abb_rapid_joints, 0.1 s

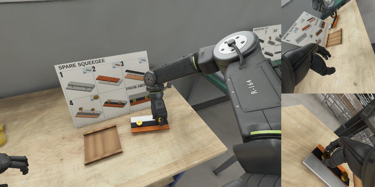R joints 109 34 -141 89 137 -81 -145, 429 -237 922, 0 0 -100, -99 11 0, 20, tips 12 22 105, 21 54 106, 5 55 105, -9 36 47, -18 35 42. L joints 119 101 -121 138 96 -57 -19, 342 270 1011, 0 0 -100, -57 82 0, 34, tips 12 -16 104, 20 -62 105, 5 -62 105, -8 -34 56, -18 -33 50. Torso joints 747. Base. Head -20 43. Camera 131 -28 1423, 69 -25 -68, -34 -94 0
T_ROB_R: MoveAbsJ [108.7,34.3,-140.6,88.8,136.8,-80.6,-144.5], vmax, fine, tool0;
T_ROB_R: g_MoveTo 20.2;
T_ROB_R: Set_thumb [12.4,21.9,104.6];
T_ROB_R: Set_index [20.7,54.0,105.8];
T_ROB_R: Set_middle [5.1,55.4,104.7];
T_ROB_R: Set_ring [-8.5,36.0,47.0];
T_ROB_R: Set_little [-18.2,34.8,42.4];
T_ROB_L: MoveAbsJ [119.0,100.5,-120.8,138.2,96.3,-56.8,-19.4], vmax, fine, tool0;
T_ROB_L: g_MoveTo 33.6;
T_ROB_L: Set_thumb [12.4,-16.2,104.3];
T_ROB_L: Set_index [20.0,-62.4,105.4];
T_ROB_L: Set_middle [5.4,-62.3,105.1];
T_ROB_L: Set_ring [-8.2,-34.0,55.5];
T_ROB_L: Set_little [-17.7,-33.2,49.9];
Set_torso [747.1];
Set_base [0.0,0.0,0.0];
Set_head [-20.2,43.0];

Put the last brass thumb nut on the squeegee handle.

T_ROB_R: MoveAbsJ [107.6,34.7,-139.6,88.7,135.8,-80.7,-144.0], vmax, fine, tool0;
T_ROB_R: g_MoveTo 5.7;
T_ROB_R: Set_thumb [13.9,34.3,101.6];
T_ROB_R: Set_index [18.7,46.5,103.6];
T_ROB_R: Set_middle [4.8,50.9,103.1];
T_ROB_R: Set_ring [-9.0,35.5,47.3];
T_ROB_R: Set_little [-17.8,34.9,42.4];
T_ROB_L: MoveAbsJ [118.9,100.5,-120.8,138.1,96.3,-56.8,-19.4], vmax, fine, tool0;
T_ROB_L: Set_thumb [12.5,-16.2,104.4];
T_ROB_L: Set_index [20.0,-61.7,105.4];
T_ROB_L: Set_middle [5.5,-62.4,105.2];
T_ROB_L: Set_ring [-8.2,-33.6,55.2];
T_ROB_L: Set_little [-18.3,-33.3,49.1];
Set_base [-0.1,0.0,0.0];
